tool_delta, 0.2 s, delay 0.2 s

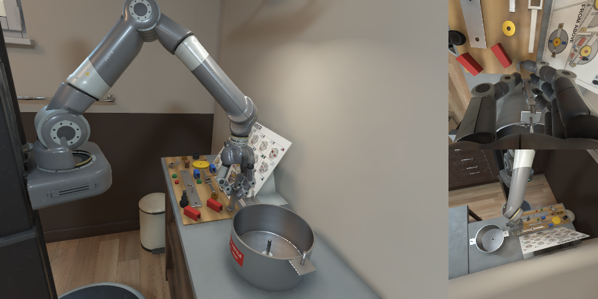R 71 429 737, 0 100 0, 94 0 33, 13, tips 0 -15 174, 30 8 175, 0 21 178, -30 8 175. Camera 525, 3 36 93, 100 -9 0

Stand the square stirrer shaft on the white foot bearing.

R488495424500500513488t500507497i500501501m500486496r500501501
